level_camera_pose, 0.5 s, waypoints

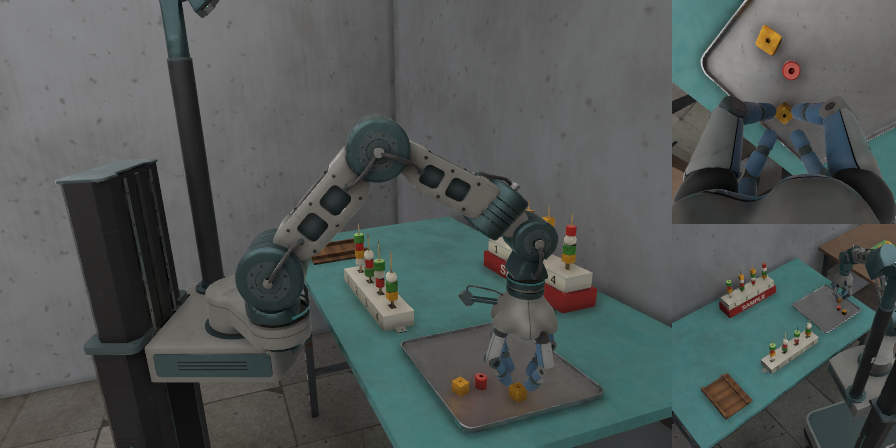R 298 516 704, 0 100 0, 94 0 35, 36, tips 0 -28 157, 27 0 157, 0 27 157, -27 0 158. Base. Camera 574, -2 29 96, 100 6 0
R575629426500600500594500535036t500500500i500500500m500500500r500500500 B500500500

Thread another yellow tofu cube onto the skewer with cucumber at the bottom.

R575636426500600500594500535036t500501500m500499500
